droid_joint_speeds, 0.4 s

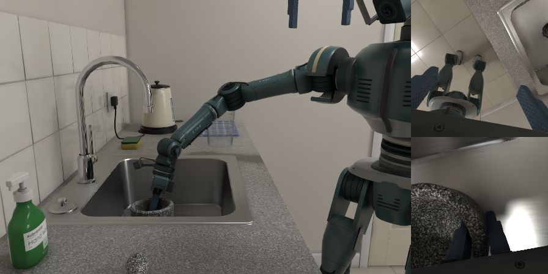R joints 61 62 -91 60 -88 39 -142, 530 -531 790, 37 -2 -93, -61 -76 -22, 20. L joints 148 -13 -125 45 -20 105 -132, 413 -66 1343, 0 0 -100, 0 -100 0, 110. Torso joints 433. Camera 1136 323 1277, -69 -69 -23, -71 70 0

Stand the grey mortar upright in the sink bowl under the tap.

[-0.02, -0.02, -0.01, -0.03, -0.02, -0.03, 0.00, 0.99, -0.01, -0.01, 0.00, -0.02, 0.00, 0.01, 0.00, 0.00, 0.000]
